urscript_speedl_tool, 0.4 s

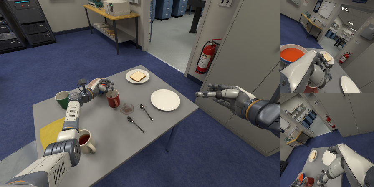R 225 285 313, -71 34 62, 71 30 64, 96, tips 15 -12 123, 21 106 124, 4 106 125, -13 107 122, -28 104 102. L -150 461 551, 91 30 29, 28 6 -96, 0, tips 18 -35 107, 19 -54 108, 7 -44 68, -10 -41 60, -21 -40 54. Camera 625, 0 69 72, 100 0 0

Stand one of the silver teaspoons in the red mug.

speedl(in_tool([0.000, 0.000, 0.000, 0.00, 0.00, 0.00]), a=5) # right
rq_move(0) # right
set_thumb([0.000, 0.000, 0.000]) # right
set_index([0.000, 0.000, 0.000]) # right
set_middle([0.000, 0.000, 0.000]) # right
set_ring([0.000, 0.000, 0.000]) # right
set_little([0.000, 0.000, 0.000]) # right
speedl(in_tool([-0.084, -0.003, -0.023, -0.01, 0.24, -0.09]), a=5) # left
rq_move(255) # left
set_thumb([0.000, 0.000, 0.000]) # left
set_index([0.000, 0.000, 0.000]) # left
set_middle([0.000, 0.000, 0.000]) # left
set_ring([0.000, 0.000, 0.000]) # left
set_little([0.000, 0.000, 0.000]) # left
